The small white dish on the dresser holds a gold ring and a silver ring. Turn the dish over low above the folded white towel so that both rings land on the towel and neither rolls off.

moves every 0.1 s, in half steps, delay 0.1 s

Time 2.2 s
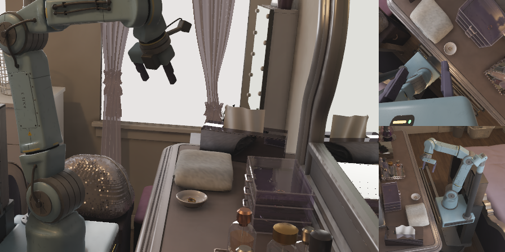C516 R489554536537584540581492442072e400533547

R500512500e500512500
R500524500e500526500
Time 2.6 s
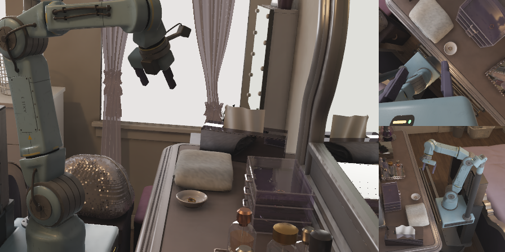C516 R489557536537584540581492442072e399535547

R500554500e498542502
R500548500e498540502
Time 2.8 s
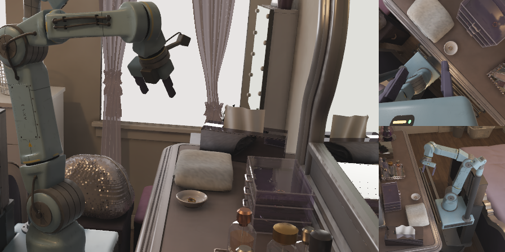C516 R489563536537584540581492442072e399540548

R500536500e500540500
R500538500e500542500
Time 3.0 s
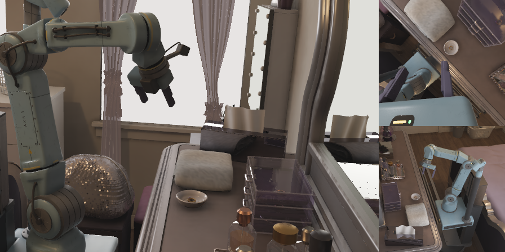C516 R489568536537584540581492442072e399544548

R500544500e500542500
R500540500e500540500
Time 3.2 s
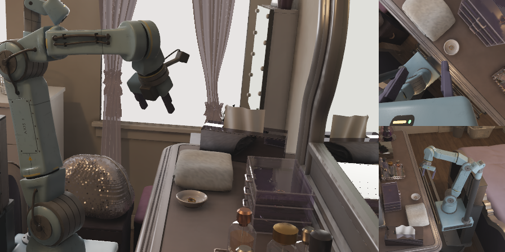C516 R489573536537584540581492442072e399549548

R500538500e500540500
R500540500e500540500
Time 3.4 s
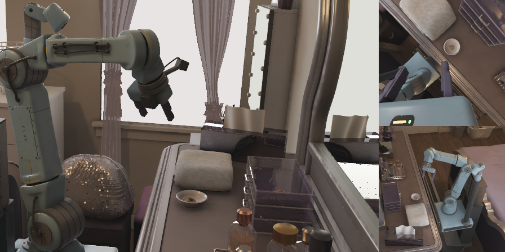C516 R489577536537584540581492442072e399553548

R500542500e500540500
R500540500e500540500
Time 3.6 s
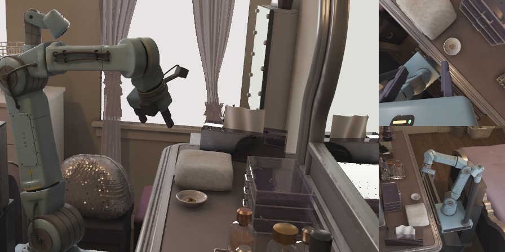C516 R489582536537584540581492442072e399558548

R500538500e500540500
R500538500e500540500
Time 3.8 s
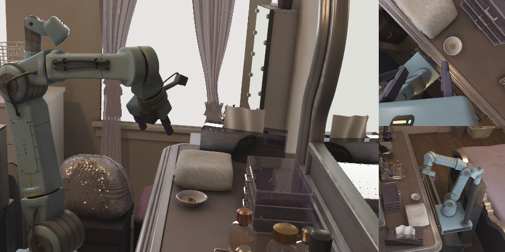C516 R489586536537584540581492442072e399562548

R500540500e500540500
R500538500e500540500
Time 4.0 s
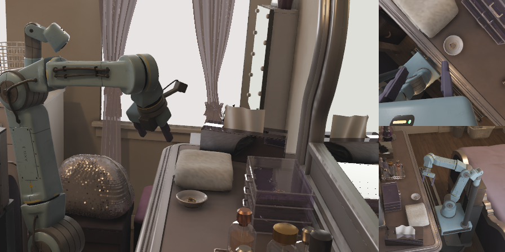C516 R489590536537584540581492442072e399567548

R500532500e502540498
R500520500e502534498
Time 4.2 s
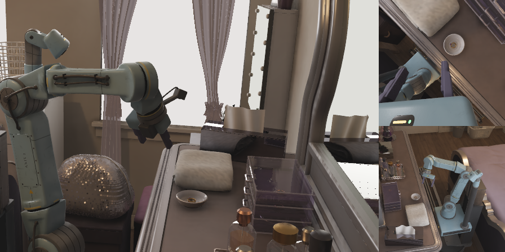C516 R489594536537584540581492442072e399571548

hold
hold
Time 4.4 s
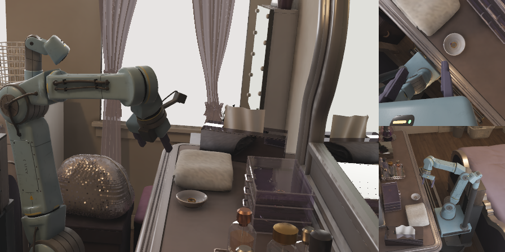C516 R489596536537584540581492442072e399575548

hold
hold
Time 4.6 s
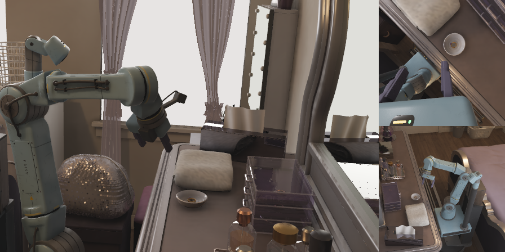C516 R489596536537584540581492442072e400575547

hold
R503508492504508503460
R506518485509518505460
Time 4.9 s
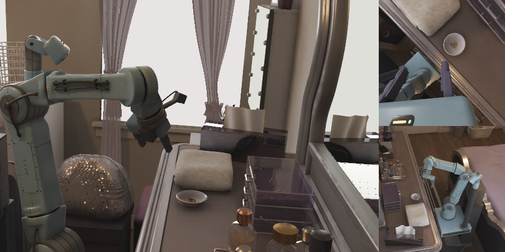C516 R489596536537584540581492442072e400575547

R509526479515530508460
R512532475521538509460
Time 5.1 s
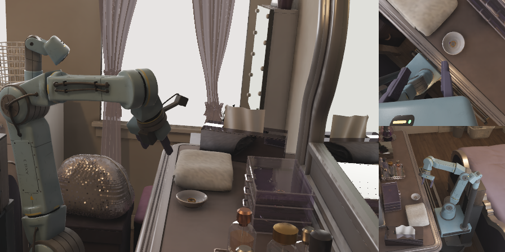C516 R490598535538583540577495437061e400575548

R512534474521540511470
R512534474521540511500
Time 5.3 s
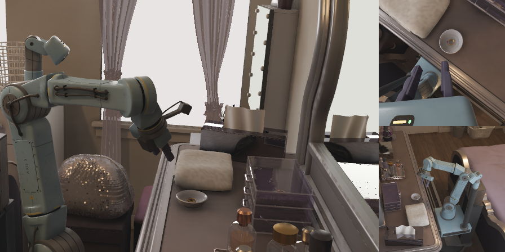C516 R491601532541581541567503426034e401575549

R513534478521542511500
R513534482521542511500
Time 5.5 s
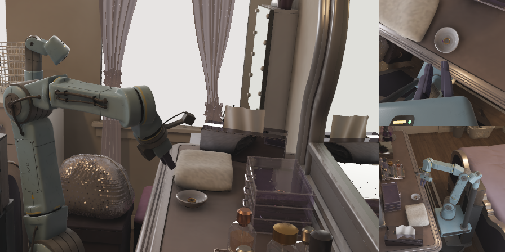C516 R493606528545580541552515416018e403575550

R513534484523540511500
R512534486521540511500
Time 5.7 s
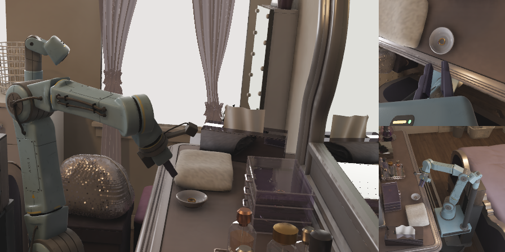C516 R494608527547579540540522411018e403575551

R514534488521540511500
R513534492521540509500
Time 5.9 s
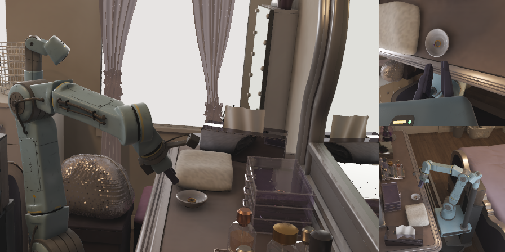C516 R496612525549577540525531408018e405575552

R511532494519536509500
R510528500515530508500
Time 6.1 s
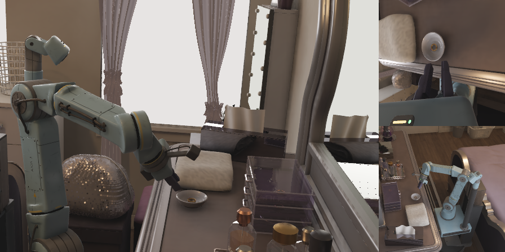C516 R497616524552576538510539408018e406575553

R508522501511522506500
R508518503507516505500
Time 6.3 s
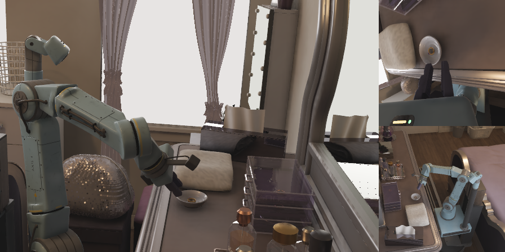C516 R499620524555576536496546411018e407575554

R504510501504508503500
hold
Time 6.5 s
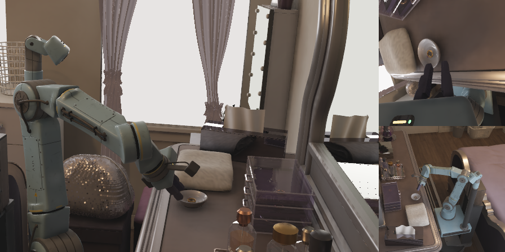C516 R499621524555576535491547412018e407575554

hold
hold
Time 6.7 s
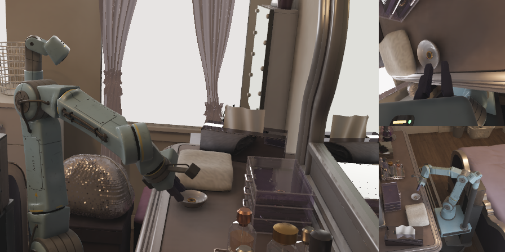C516 R500622524555575535490548413018e407575554

R505506505
R513516510
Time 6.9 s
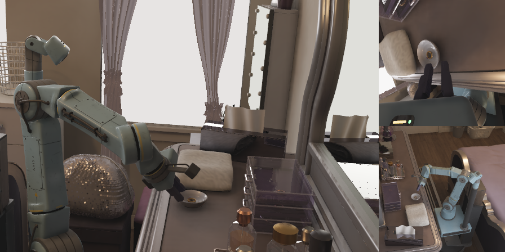C516 R500622524555575535491548413018e407575554

R521530519
R529538525
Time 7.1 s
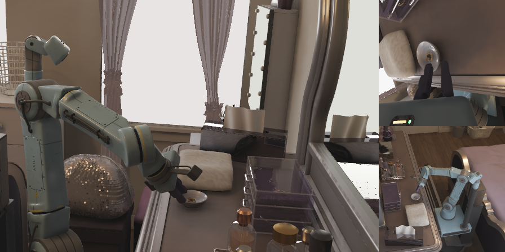C516 R502624526555575535491548413018e407574554

R523530520
R514518512
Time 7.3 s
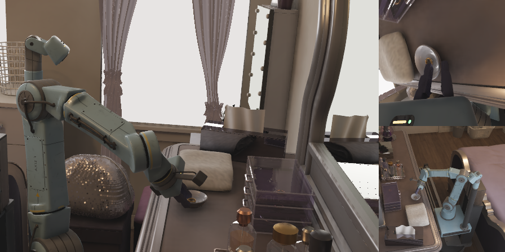C516 R505628529555576535491548413018e409574553

R509508507
R505506505
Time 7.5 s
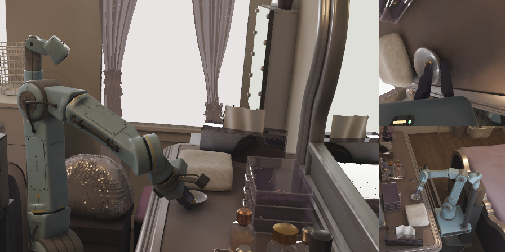C516 R506630530555575535491548413018e410574552

hold
hold
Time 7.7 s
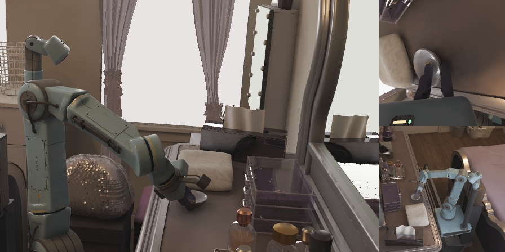C516 R507630530555575535491548413018e410574552

R500500500500500500482
hold
hold
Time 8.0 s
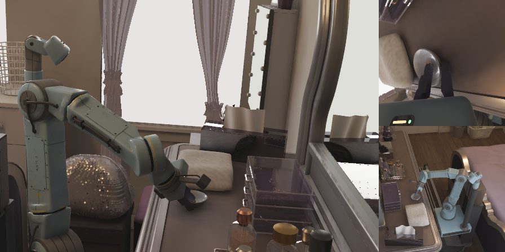C516 R507630530555575535491548413018e410574552

hold
R500502500
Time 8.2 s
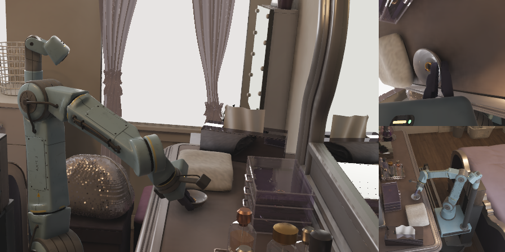C516 R507630530555575535491548413006e410574552

hold
hold
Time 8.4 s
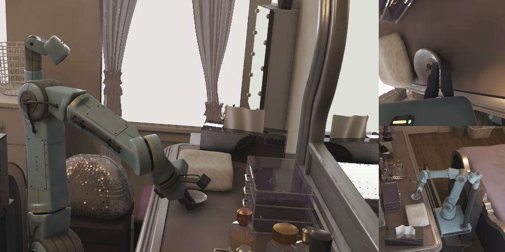C516 R507630530555575535491548413005e410574552

hold
R500490500
R502474500
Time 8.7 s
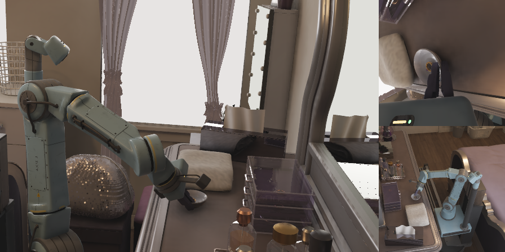C516 R507630530555575536491548413005e410574552

R504452503
R507434509
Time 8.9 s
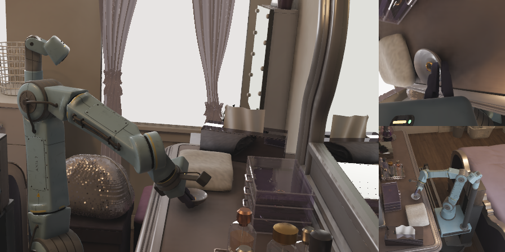C516 R507627530555576535491548413005e410574552

R515424524500494500500
R526422542500486500500
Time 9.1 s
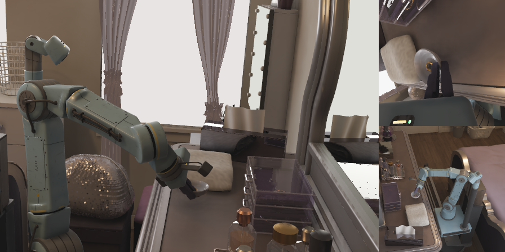C516 R508618532555576535491547412005e409574553

R539442563500478500500
R547466580502474500500
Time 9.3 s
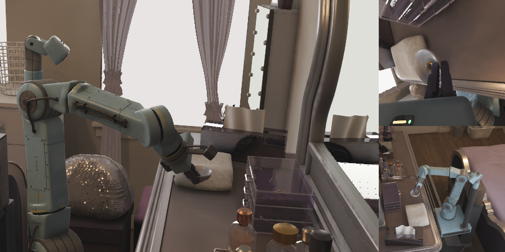C516 R510612535553576538495547412005e410574552

R552488587502476498500
R550500584500478498500
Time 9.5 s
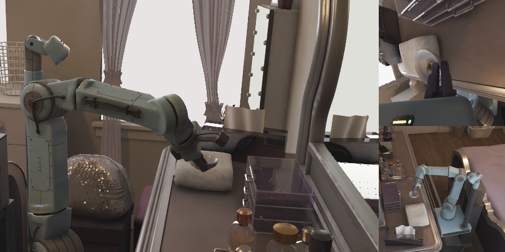C516 R515608544549576543503548412005e414573549

R543508577500482498500
R537512562502486500500
